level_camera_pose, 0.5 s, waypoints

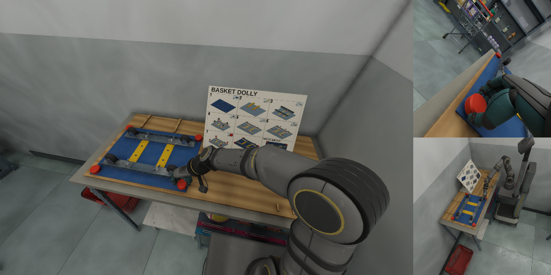R -97 569 312, -5 100 3, -98 -5 20, 30, tips 13 17 104, 20 60 105, 4 59 105. Base. Head 11 45. Camera 1495, 0 71 71, 100 0 0
R476642328495600503402495520030t500500500i500500500m500500500 B500500500 E500500

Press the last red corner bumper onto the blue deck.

R476643328495600503402495520015t503528491i498484495m500489496
